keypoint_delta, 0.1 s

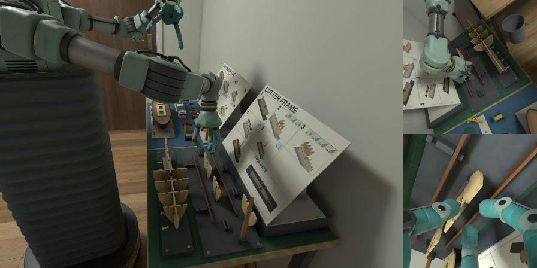R 56 464 674, 5 97 -25, 98 0 21, 24, tips 0 -20 147, 17 10 147, -17 10 147. L -113 94 929, 8 50 -86, -100 3 -8, 142, tips 0 82 147, 71 -41 147, -71 -41 147. Base. Camera 1367, 3 51 86, 100 -7 0

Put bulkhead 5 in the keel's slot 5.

R499518500505500501496500499t500500500i500500500m500500500 L500500500 B500500500
